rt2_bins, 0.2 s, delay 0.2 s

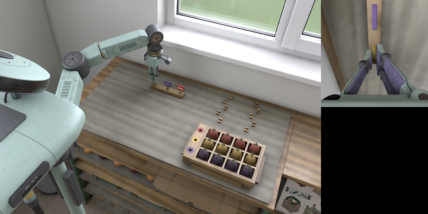R 812 -85 77, 0 0 -100, -100 0 0, 7. Base. Camera -210 -618 1014, 64 31 -70, 44 -90 0

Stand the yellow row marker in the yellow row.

0 127 126 140 128 128 128 255 128 128 128
